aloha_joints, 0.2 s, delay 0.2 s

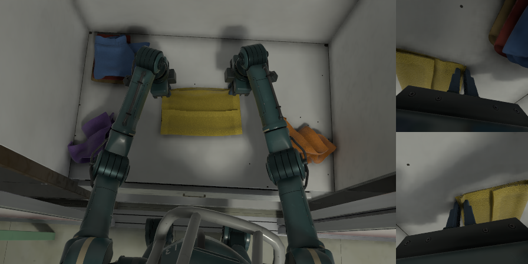R joints 61 -3 -26 39 32 -97 104, 605 -84 797, -5 16 -99, -99 -10 3, 10. L joints 53 3 -24 55 30 -102 115, 591 120 797, 0 -15 -99, 100 9 -2, 10. Torso joints 342. Base. Camera 146 15 1916, 27 0 -96, 5 -100 1
[0.928, 0.048, -0.411, 0.958, 0.517, -1.774, 2.006, 0.09, 1.065, -0.047, -0.459, 0.680, 0.551, -1.687, 1.821, 0.09, 0.342, 0.000, 0.000, 0.000]

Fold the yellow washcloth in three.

[0.912, 0.052, -0.410, 0.978, 0.518, -1.787, 2.012, 0.06, 1.041, -0.040, -0.464, 0.716, 0.546, -1.705, 1.833, 0.06, 0.341, 0.000, 0.000, 0.000]
